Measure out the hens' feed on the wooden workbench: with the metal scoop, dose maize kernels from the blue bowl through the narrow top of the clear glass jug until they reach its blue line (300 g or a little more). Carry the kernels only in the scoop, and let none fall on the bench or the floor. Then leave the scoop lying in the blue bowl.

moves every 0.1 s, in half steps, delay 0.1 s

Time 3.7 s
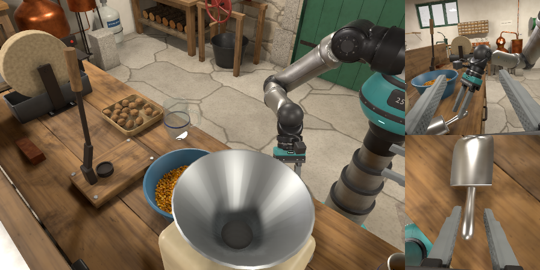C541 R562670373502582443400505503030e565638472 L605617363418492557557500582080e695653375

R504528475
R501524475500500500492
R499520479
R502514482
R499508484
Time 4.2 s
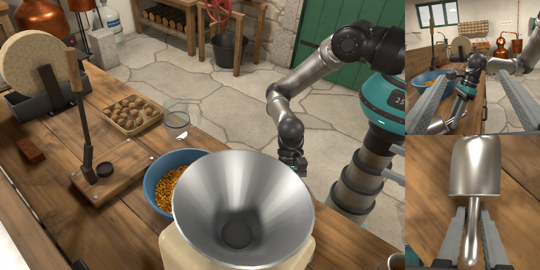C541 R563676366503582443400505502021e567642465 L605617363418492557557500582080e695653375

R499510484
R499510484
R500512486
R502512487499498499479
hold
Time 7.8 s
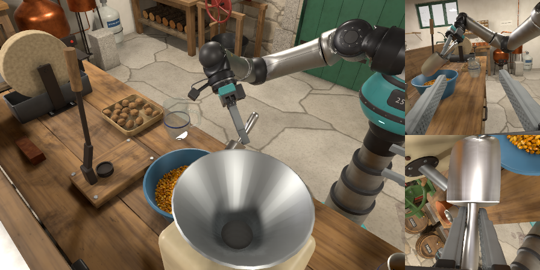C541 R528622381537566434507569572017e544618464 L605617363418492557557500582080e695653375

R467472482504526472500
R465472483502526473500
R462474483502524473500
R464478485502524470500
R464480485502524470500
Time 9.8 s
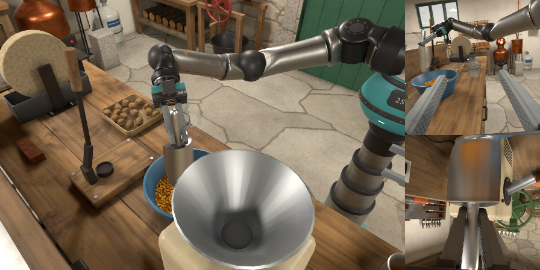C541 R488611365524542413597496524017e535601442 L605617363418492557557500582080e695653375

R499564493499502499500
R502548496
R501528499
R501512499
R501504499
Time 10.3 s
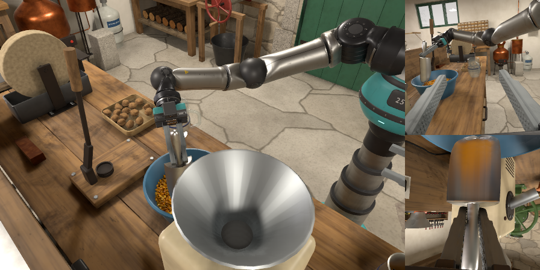C541 R488624364523541412597495523017e537607441 L605617363418492557557500582080e695653375

hold
hold
R501510499
R503522497
R501536501
R498542510
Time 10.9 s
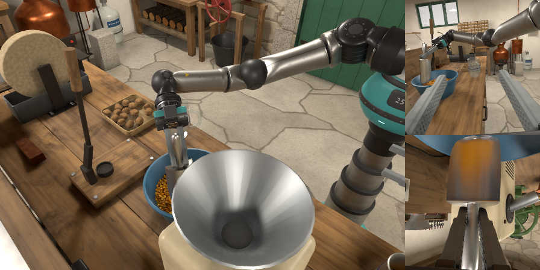C541 R489628363523541412597495523017e537609441 L605617363418492557557500582080e695653375

R492540521
R488536531504500502500
R485524536513500505500
R486518538521500508500
R488512528527500511500
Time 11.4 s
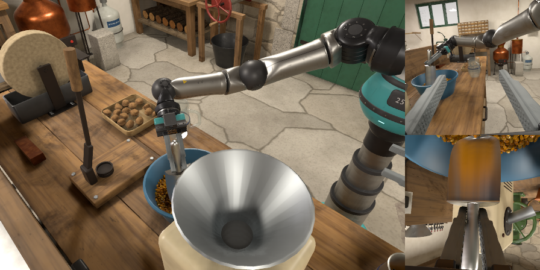C541 R486636369522544413597495523017e537608442 L605617363418492557557500582080e695653375

R491510517532500514500
R497510506535498514500
R503508500533494515500
R507508493532488517500
R512510486531484518500
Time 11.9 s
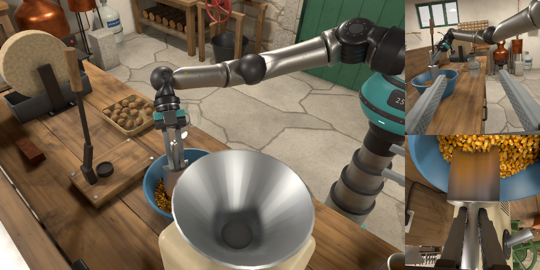C541 R485639373517568429597501525017e536604443 L605617363418492557557500582080e695653375

R515512484529482517500
R516512485529480517500
R517514486529480517500
R517516486528480518500e505496468
R519516488525482521500e505510476
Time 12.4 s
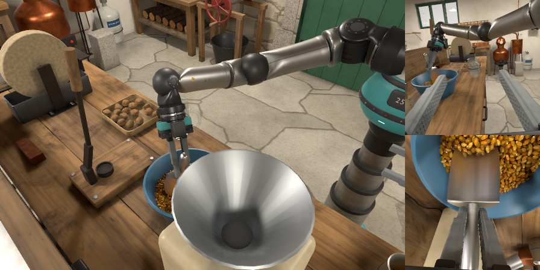C541 R490642368516587453590507543017e536599434 L605617363418492557557500582080e695653375

R520516489525482521500e506510486
R520518492523482522500
R520520492523480522500
R519522494522480521500
R519520496520482522500
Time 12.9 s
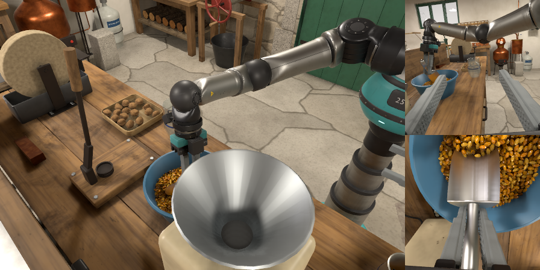C541 R496647365502597478577512562017e537602429 L605617363418492557557500582080e695653375

R518516499520480525500
R517514503520480525500
R517512506518480525500
R517510509516480526500
R517506509516480526500
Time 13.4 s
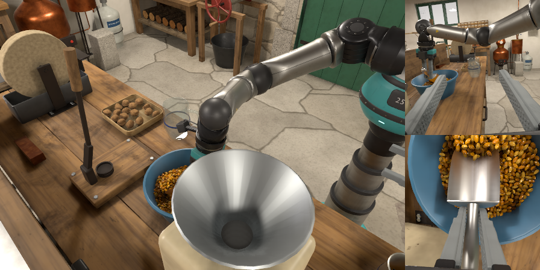C541 R501652366482598494561516578017e538606432 L605617363418492557557500582080e695653375

R515502510517482527500
R515496510516484529500
R514492509513484529500
R511488512513486529500e497494511
R508486512513486529500e494486511
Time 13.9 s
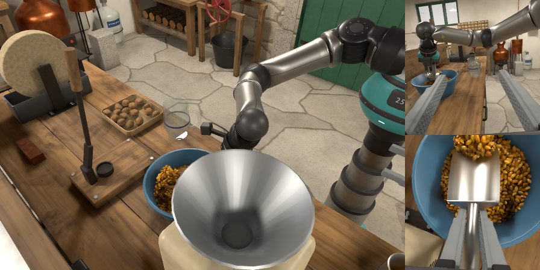C541 R505652368459591501544519588017e538607435 L605617363418492557557500582080e695653375

R508486509513488532500e493480507
R510486507512490533500e494480500
R510484505512492533500e496482493
R508484503510494534500e496478484
R506484500510496534500e496472479
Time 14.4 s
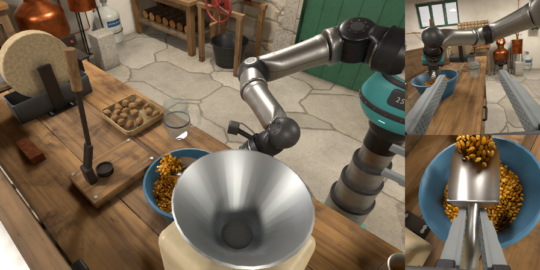C541 R508648371431572505527519594017e536601435 L605617363418492557557500582080e695653375

R504482502510496534500e498472474
R500480503510496534500e500472473
R498480504509496536500e501474472
R496480504509496536500e502476473
R500484503509496530500e505482470
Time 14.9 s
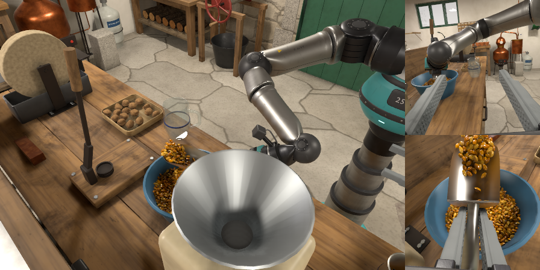C541 R508643372412547506517519597017e536595429 L605617363418492557557500582080e695653375

R519504496506498519500e508488465
R534520493e513494458
R504500499e504472480
R469476507e494444503
R491494503e500464492
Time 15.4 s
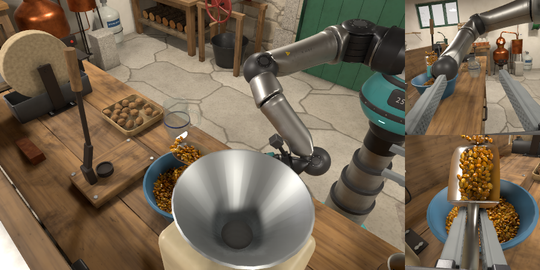C541 R511643371406533506512516598017e538590421 L605617363418492557557500582080e695652375

R530520494e509502475
R510506496
R469476507499500499500
R476478509496500487500
R508494500495498474500
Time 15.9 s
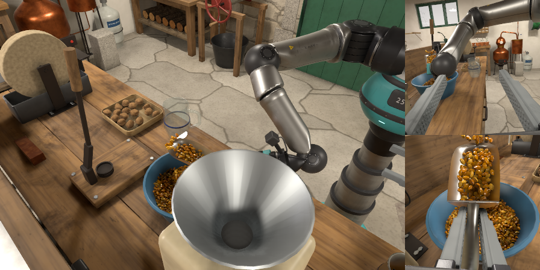C541 R508641372406534506512517598017e537585421 L605617363418492557557500582080e695653375

R521498494494498470500
R517496495493498469500
R510494490493498469500
R508494485494498470500
R510492505494500470500
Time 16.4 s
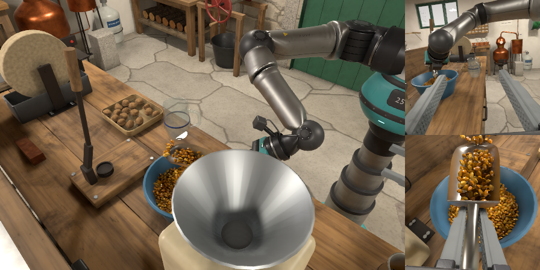C541 R512640371420560502516518597017e535580429 L605617363418492557557500582080e695653375

R510492526493500469500
R504492507493498469500
R496492479493498471500e500486514
R498494483496498484500
R501498507
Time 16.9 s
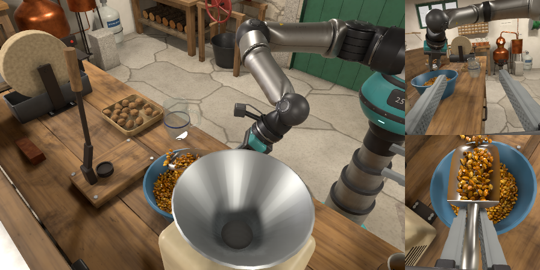C541 R513638370442582497521518596017e534576439 L605617363418492557557500582080e695652375

R502500514
hold
R501498499500500500500
hold
hold
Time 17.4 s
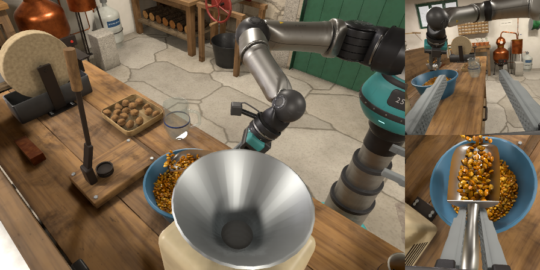C541 R513638372443582496520518596017e534576440 L605617363418492557557500582080e695653375

R498500507501504501500
R497500517501508501500
R496500531500514503500
R494500544501520504500
R491500558504528504500
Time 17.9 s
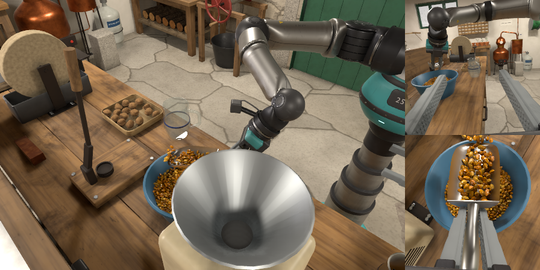C541 R512638376442581500526518595017e533577442 L605617363418492557557500582080e695653375

R488498569504532504500
R485498577504534504500
R480498581504536504500
R477498581503538506500e502500534
R476500583503538506500e503498535
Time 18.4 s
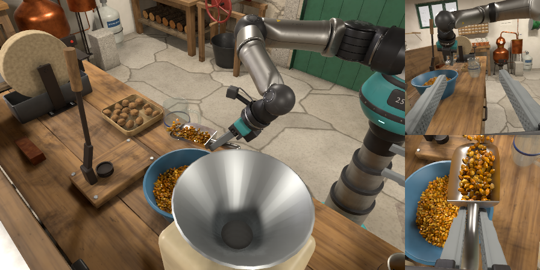C541 R507637397442578523555517581017e533578451 L605617363418492557557500582080e695652375

R473498583504536504500
R470496580503534503500
R469494567499532501500
R471492551493530498500
R473488530486528494500
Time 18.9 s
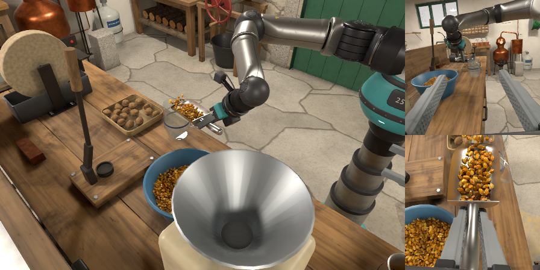C541 R500637416450576540577518561017e535579459 L605617363418492557557500582080e695653375

R475486515482524489500
R477482505478520488500
R477478496475518488500
R477476496472516488500
R480478499473514489500
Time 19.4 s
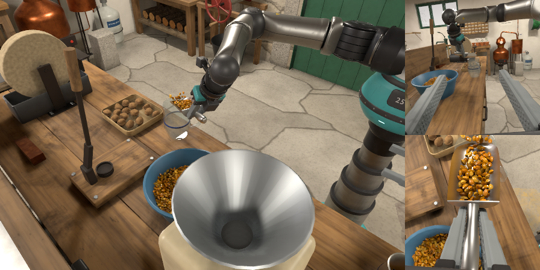C541 R493632420467588535590518539017e536578464 L605617363418492557557500582080e695653375

R486480502478512491500
R489482502482508492500
R491486503487506495500
R494492503493504498500
R499496501497502500500
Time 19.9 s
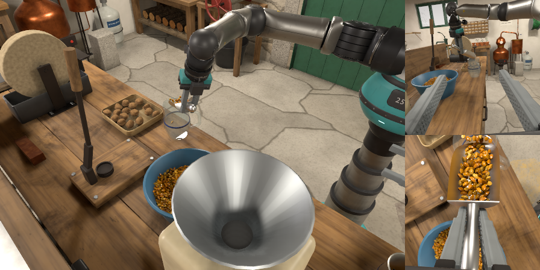C541 R489627420479596519595516525017e537577467 L605617363418492557557500582080e695653375

R500498500
hold
hold
hold
hold
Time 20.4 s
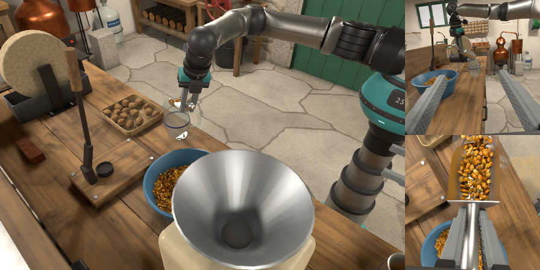C541 R488627421479596518596517524017e537577468 L605617363418492557557500582080e695653375

hold
R496496504494500497500
R491494508487502495500
R485490516478506494500
R479486522472506491500
R478484523468506489500
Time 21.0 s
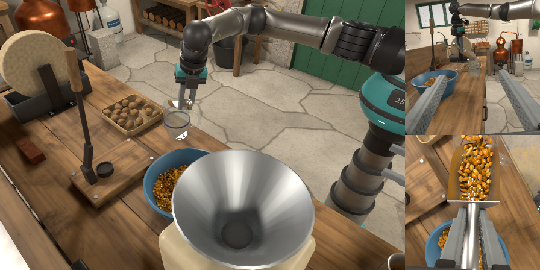C541 R486626423484599506597515520017e539578473 L605617363418492557557500582080e695653375

R479484522469508490500
R484486521471508492500
R488486519472508493500
R489486521473508495500
R491488522473508495500
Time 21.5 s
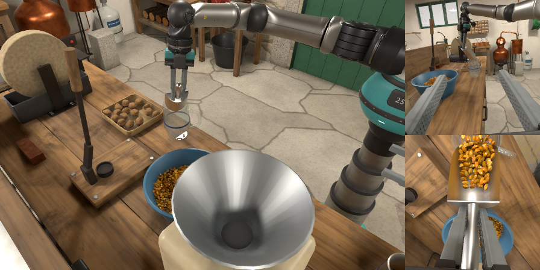C541 R481621429492597478599510509017e542579479 L605617363418492557557500582080e695653375

R491490519475506496500
R492490518477506496500
R494490517479506495500
R494490517479506495500
R494490520479508498500
